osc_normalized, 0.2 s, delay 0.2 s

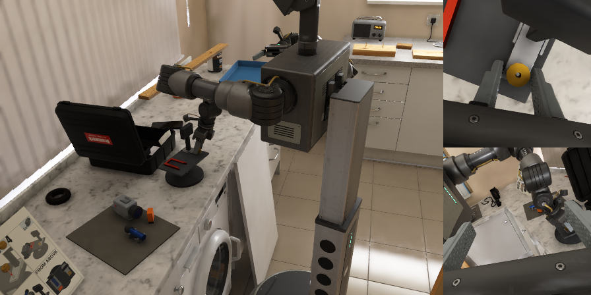R 338 -276 1356, 14 99 -7, 97 -15 -17, 110. L 502 46 1027, 33 7 -94, 19 -98 0, 35. Base. Camera -428 1258 1927, 48 -72 -51, -85 -53 -5

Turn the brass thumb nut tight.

[0.000, 0.000, 0.000, 0.000, 0.000, 0.000, -1.00, 0.003, -0.001, 0.004, 0.006, -0.005, 0.138, 0.59, 0.000, 0.000, 0.000]
